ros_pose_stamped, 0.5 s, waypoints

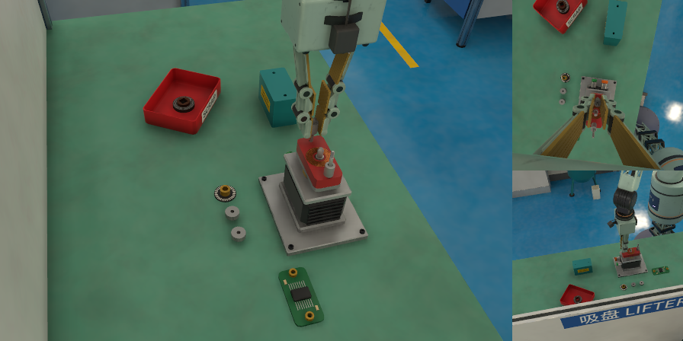R 594 402 181, 0 0 -100, -25 -97 0, 15. Base. Camera 102 818 732, 58 -36 -73, -50 -87 3
pose: {position: {x: 0.5939, y: 0.4025, z: 0.1808}, orientation: {x: -0.992, y: 0.126, z: 0.000, w: 0.000}}
gripper: {position: 0.0148}
base: {forward: 0.0000, left: 0.0000, turn_left: 0.000}

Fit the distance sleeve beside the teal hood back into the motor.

pose: {position: {x: 0.5931, y: 0.4021, z: 0.1601}, orientation: {x: -0.992, y: 0.126, z: 0.002, w: -0.003}}
gripper: {position: 0.0096}
base: {forward: -0.0005, left: 0.0001, turn_left: 0.000}
